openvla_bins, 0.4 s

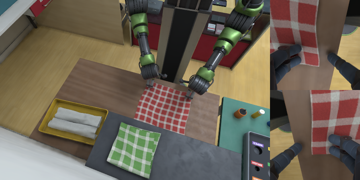R 108 -57 1035, 5 42 90, -33 86 -39, 46, tips 0 -31 146, 12 31 146, -12 32 146. L 334 12 991, 5 43 90, 33 -86 39, 45, tips 0 31 146, 12 -32 147, -12 -32 146. Base. Camera 902, -2 -48 -88

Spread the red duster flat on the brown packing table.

134 114 138 110 122 132 91 128 128 128 128 128 128 128 128 128 135 112 139 110 123 132 89 128 128 128 128 129 128 128 129 129 128 128 128
